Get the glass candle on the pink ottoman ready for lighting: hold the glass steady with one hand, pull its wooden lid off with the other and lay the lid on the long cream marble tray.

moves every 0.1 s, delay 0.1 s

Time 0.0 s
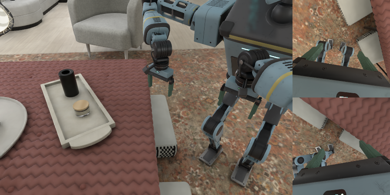C538 R514645440499600500425499566110e505556509 L586632388501600500424501565110e614583317

hold
R499500500
R497500499
R493500496499499500500
R488501494498498499500
R483501493497498499500
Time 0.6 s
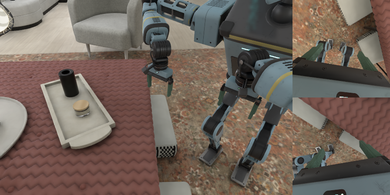C538 R513645439499600500425499566110e505557509 L586632388501600500424501565110e614583317

R478500491497497499500
R473500489496497499500
R469499488495497499500
R465498487493496500500
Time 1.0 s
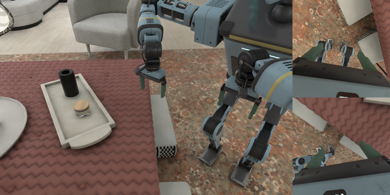C538 R504645436501600495422504563110e505560510 L586632388501600500424501565110e614583317

R461497488492496500500e500509502
R456495490491496500500e500510502
R454493492490496501500e500512501
R451492494489496502500
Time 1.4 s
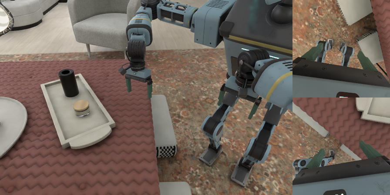C538 R487643431503599484419512557110e505565510 L586632388501600500424501565110e614584317

R449491498488496502500
R447491502488497503500
R446489507487498505500
R446488512487498507500e504522506
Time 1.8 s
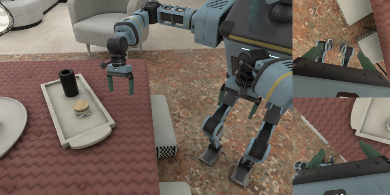C538 R465640430502594467415519550110e505569511 L586632388501600500424501565110e614583317

R448490518486499508500e504522506
R449490523487500509500e503515504
R451491528488501510500e504514504
R455492532490502511500e504515504
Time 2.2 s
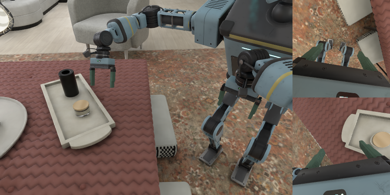C538 R443635438493586449413520545110e507577513 L586632388500600500424501565110e614583317

R459492535491503511500e505514504
R464494537492503511500e505511504
R468496537493504511500e505511504
R474498536495504510500e504508504
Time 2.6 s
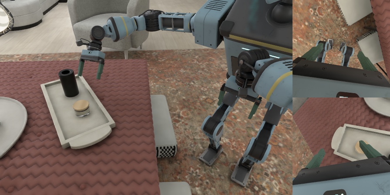C538 R425632454478575438412512545110e509582515 L586632388500600500424501565110e614583317

R478498533496504509500e504507503
R482500530497504508500e503507502
R486499525498503506500e503506501
R491499520499502505500e502504502
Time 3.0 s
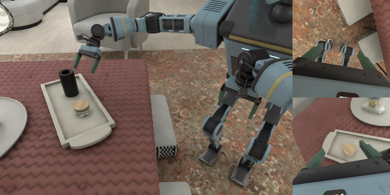C538 R416631468465567435413504550110e510586516 L586632388501600500424501565110e614583317

R494501514499502503500e502504501
R497501507e500501500
hold
hold
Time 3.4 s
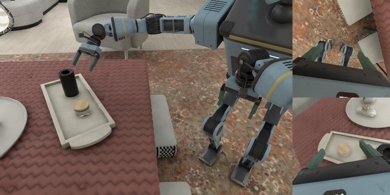C538 R413631475461564434415501552110e511587517 L586632388501600500424501565110e614583317

hold
R500501500 L500501500
R500505500e501513499 L500505500e499511500
R500511500e502527497 L500511500e498523500
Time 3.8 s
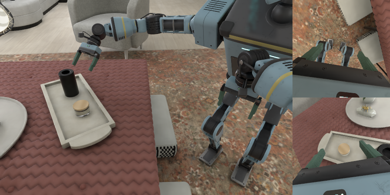C538 R413631475460565435415500552110e511587517 L586632388500600500424501565110e614584317

R499519500e501535496 L500518500e496532500
R499523499e500537495 L499522500e495536500
R499527499501500500500e500539494 L500527500500500499500e495539500
R499525499e500536494 L500526500e495536499
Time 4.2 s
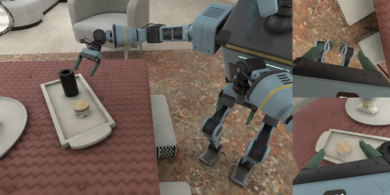C538 R413641475461565435415501552110e511601515 L586641388501600500424501565110e613596317

R500522500e500532496 L500523500e495531499
R500519500e500528497 L500519500e494527499
R500519500e500528497 L500520499501500500500e494527498
R500520499e499529497 L499523499501500499500e495530497
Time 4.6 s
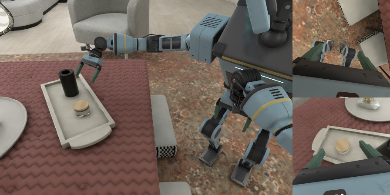C538 R413650475461565435415500552110e511615513 L586651388501600500424501565110e610610317

R500520499e500529496 L499524499501500499500e495530497
R499520500e499529496 L499525499501500499500e496529497
R499520500e499528496 L499525498502500499500e496528496
R500519500e500529496 L498524498502500498500e496528496
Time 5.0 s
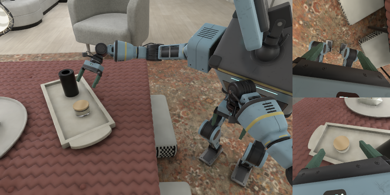C538 R413659475461565435415500552110e511628511 L585662388503600502424501565110e609623315

R500520500499500501500e500530496 L498524498e496527497
R500519500e500527496 L498522498501500499500e496525497
R500520500e499527495 L498521498e497523497
R500518500e499525494 L498518498e497520497
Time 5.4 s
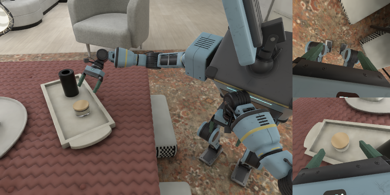C538 R413668475460564435415500552110e511640509 L584672387505600504424501565110e607635314

R500515500e499522495 L499513499e496516498
R500509500e499516496 L500507499e496510499
Re498508497
hold
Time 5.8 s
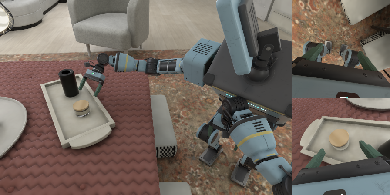C538 R413673475460564435415500552110e511649507 L584676386505600504424501565110e605642313

hold
hold
hold
R500507497
R499513493
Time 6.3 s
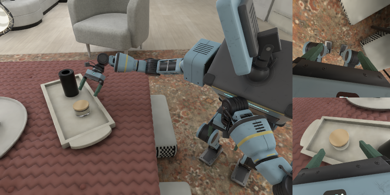C538 R413673475460564435415500552110e510650507 L584676386505600504424501565110e605642313

R497520488
R495523485
R494523484
R492520483
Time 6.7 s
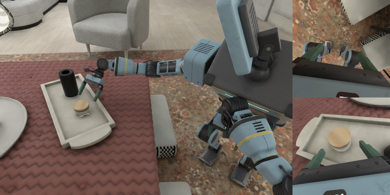C538 R412681470460564435415500552110e510653505 L584676386505600504424501565110e605642313

R491518484
R490516484
R491514486
R493511489
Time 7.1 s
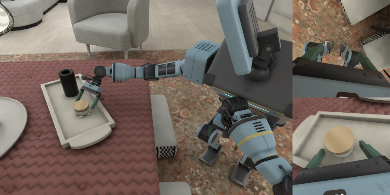C538 R408689463460564435415500552110e506654499 L584676386505600504424501565110e605642313

R495509491
R495508492
hold
R499501499
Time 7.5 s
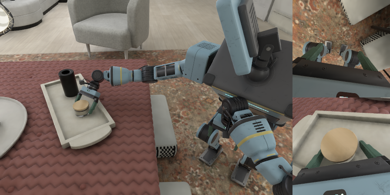C538 R405693458460564434414500552110e504655495 L584676386505600504424501565110e605642313

hold
hold
R500500500500500500460
R500500500500500500460
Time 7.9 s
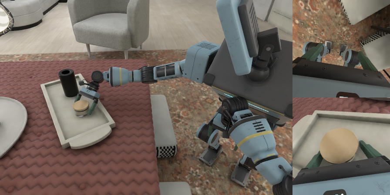C538 R405694458460564435415500552110e504655494 L584676386505600504424501565110e605642313

R500500500500500500460
R500500500500500501460
R500499500500500501490
R500492500500500500490
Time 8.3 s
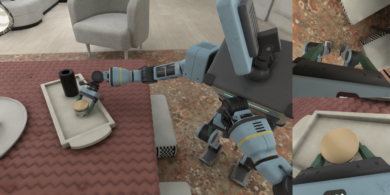C538 R405694458460564434415500552090e504655494 L584676386505600504424501565110e605642313

R500483500500500500490
R500471500
R501466500
R500470500
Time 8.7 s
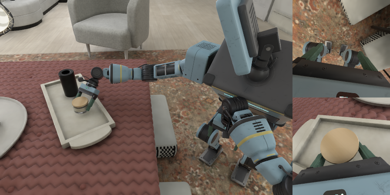C538 R405686458460564435415500552090e504653496 L584676386505600504424501565110e605642313

R500478500
R500488500
hold
hold
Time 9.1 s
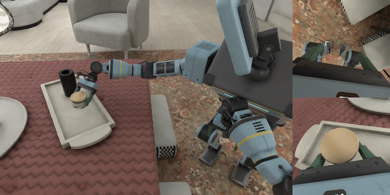C538 R405678458460564435415500552090e503650498 L584676386505600504424501565110e605642313

hold
R505499495500497500500 L495498498499503501500e498492498
R512499488500494500500 L489496495498506502500e496482496
R519500479500491500500 L482493492497509503500e494469494
R525499472499488500500 L476491489496512505500e493462496
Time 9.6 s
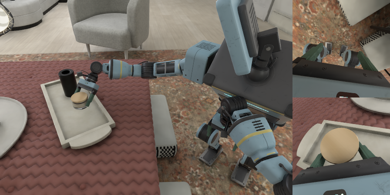C538 R407678456463565433412500548090e504651499 L582676385503600503427501569110e604638312

R529499467499485500500 L471489486495515506500e495466497
R532499464500483500500 L468488485494516507500
R534500463500483500500 L467488485495516508500
R534499463500483500500 L468489486496516508500
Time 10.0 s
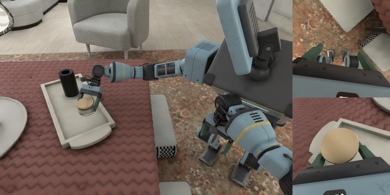C538 R419678442478564427404500529090e506654498 L570672380495600496443501582110e602625311

R534499463500483500500 L468489486496516508500
R534499463500482500500 L467488486496516509500
R534500464499483500500 L468488486497516509500
R533499465499483500500 L468488487497516509500
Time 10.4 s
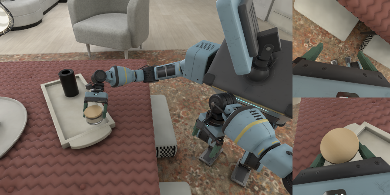C538 R434679426497565424400500504090e505656496 L555667374482598493464500593110e603620310

R534499465500483500500 L467488487497517509500e504491496
R533499465500483500500 L467488487498517509500e505499495
R534499465500483500500 L468488487499516509500e506505494
R533499465500483500500 L468488487500516509500e506504495
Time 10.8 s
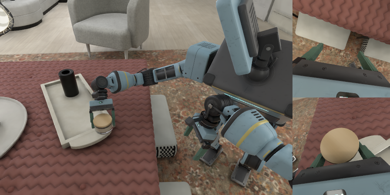C538 R448679410516565425402500478090e503658490 L541662368468595496489501599110e604618308

R533498466499483500500 L468487488500516510500e506501495
R533499466499483500500 L468487488501516510500
R533500466500483500500 L468488488501516509500
R532499466500483500500 L469488489502516509500
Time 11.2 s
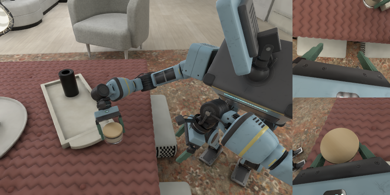C538 R462679395535564432411500454090e500661481 L527656363455589506513500599110e606619306

R532498466500483500500 L470488490502516509500
R532499466500483500500 L469489489502516509500
R531499467500484500500 L467492492503516509500
R530499468500484500500 L465499495503515508500
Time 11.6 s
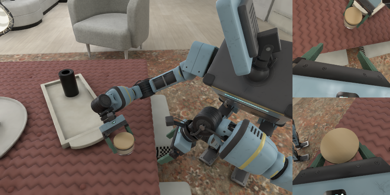C538 R477679380551565444426500432090e497663466 L513651358448583520536500593110e606622307

R528499471500485500500 L468511502502511505500
R525499474500487500500 L472519507502506503500e485510517
R518499481499491500500 L480520508
R512499487499494499500 L487515506500501501500
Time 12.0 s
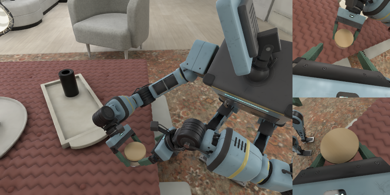C538 R489679367563565457443500418090e497664451 L499655359446577533551499586110e600627313

R506499494500497499500 L494508504
hold
hold
hold
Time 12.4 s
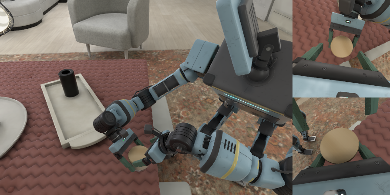C538 R492679363566564460448500414090e497663447 L496659360446577534552500585110e598628316

L498505503
L495511506
L493514508
L492513507
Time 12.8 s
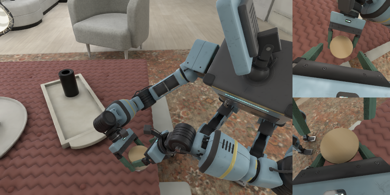C538 R492679363565564460448500415090e497663447 L495661362446577533552500585110e597629317

L492512506
L493511505
L494510505
L495508504
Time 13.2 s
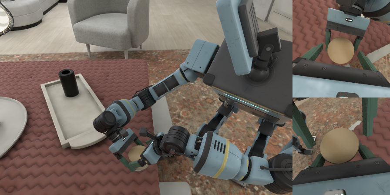C538 R492679363565564460448500415090e497664447 L491666364446577534552500585110e594632321

L497505502
hold
hold
hold
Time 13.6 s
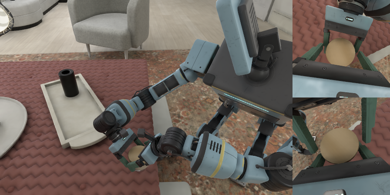C538 R492679363565564460448500415090e497664447 L490669365446577533552500585110e593633323

L500499500500500500460
L500500500500500500460
L500500500500500500460
L500500500500500500460
L500500500500500500490
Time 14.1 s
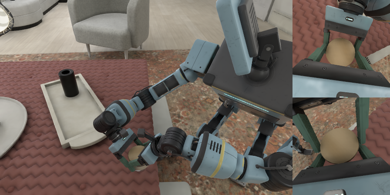C538 R492679363565564460448500415090e497664447 L490669365446577533552500585090e593633323

L500500500500500500490
L500498500500500500490
L500496500
L500493500
L500491500
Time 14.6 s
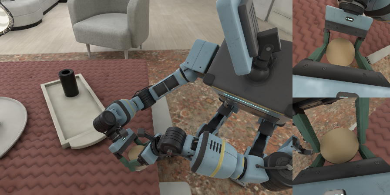C538 R492678363566564460448500415090e497663447 L490668365446577533552500585089e593633323

L500489500
L501488500
L503487499
L505492497
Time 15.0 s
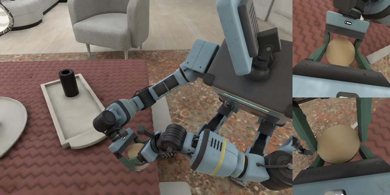C538 R492679363566564460448500415090e497663447 L490664366445577534552500585089e593631323

L504495497
L504496498
L504498498
hold
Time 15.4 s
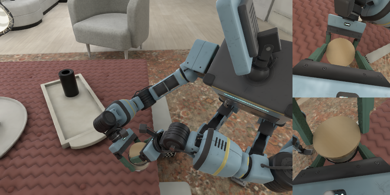C538 R492679363565564460448500415090e497664447 L492662364446577533552500585089e594630321

hold
hold
R493499504500502500500 L503500498
R484498509500505500500 L507499496500499500500e506498492
R475498516500508500500 L508499494e507497490
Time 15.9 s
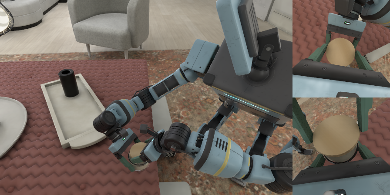C538 R491679364565564460447500415090e497663447 L493662364446577534552500585089e595630320

R468498522500511500500 L507500495
R466498528499515500500 L503506494500498500500
R467498533499517500500 L498511494500496500500
R467499536500518499500 L496513493500495500500
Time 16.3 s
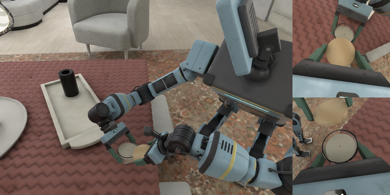C538 R478678373557564449434500425090e496662457 L495663361445577532550500586089e598630317

R467499537500518499500 L495514492500495500500
R468499537500518500500e504492538 L494514493500495500500
R468498536500517500500 L493514494500495500500
R468498536500517500500 L493514494500495500500
